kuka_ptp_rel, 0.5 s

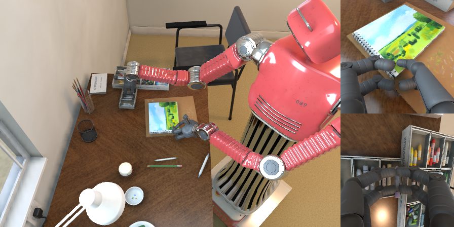R joints 15 31 38 74 -5 -88 84, 341 -766 794, -5 -43 -90, -60 -70 37, 0, tips 18 -9 130, 18 4 130, -18 10 131, -18 -10 131. L joints 48 -14 -98 69 -142 28 -78, 313 -373 780, 8 -79 -61, -99 -11 0, 2, tips 1 6 146, 18 -12 108, -18 -11 109, -18 11 108. Torso joints 474. Camera 901 208 1992, -41 -44 -80, -74 67 1

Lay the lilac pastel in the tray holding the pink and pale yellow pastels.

R: PTP_REL {A1 1.12, A2 0.31, A3 -0.52, A4 -3.28, A5 -0.47, A6 2.41, A7 0.60}
L: GRIP(5.2)
